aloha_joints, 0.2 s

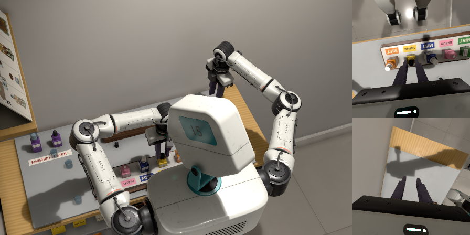R joints 87 39 -77 70 -96 100 111, 569 -289 158, 0 0 -100, -99 -16 0, 36. L joints 100 12 -103 98 -82 78 -95, 401 -5 105, 0 0 -100, 0 100 0, 25. Torso joints 353. Base. Camera -544 404 1728, 54 -26 -80, -35 -94 7
[1.743, 0.206, -1.803, 1.717, -1.429, 1.355, -1.665, 0.20, 1.519, 0.682, -1.345, 1.226, -1.677, 1.738, 1.943, 0.28, 0.353, 0.000, 0.000, 0.000]

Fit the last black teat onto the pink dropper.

[1.784, 0.215, -1.778, 1.715, -1.384, 1.385, -1.680, 0.20, 1.520, 0.681, -1.345, 1.225, -1.677, 1.738, 1.943, 0.28, 0.353, 0.000, 0.000, 0.000]
